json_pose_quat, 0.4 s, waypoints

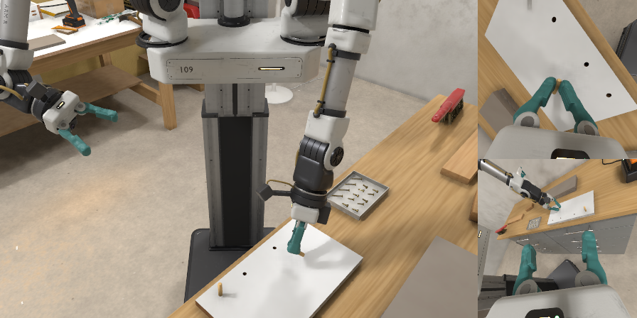R 398 -257 253, 31 87 -38, 85 -44 -31, 72. L 511 111 61, 35 -22 -91, -91 17 -39, 5. Camera 1029 -1 652, -80 1 -59, 1 100 -1
{"right": {"position": [0.398, -0.257, 0.253], "rotation": [0.393, -0.749, -0.358, -0.395], "gripper": 0.072}, "left": {"position": [0.511, 0.111, 0.061], "rotation": [0.068, -0.613, 0.761, -0.201], "gripper": 0.005}}

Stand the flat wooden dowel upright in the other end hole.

{"right": {"rotation": [0.392, -0.749, -0.358, -0.395]}, "left": {"position": [0.483, 0.115, 0.069], "rotation": [0.035, -0.722, 0.590, -0.360], "gripper": 0.000}}
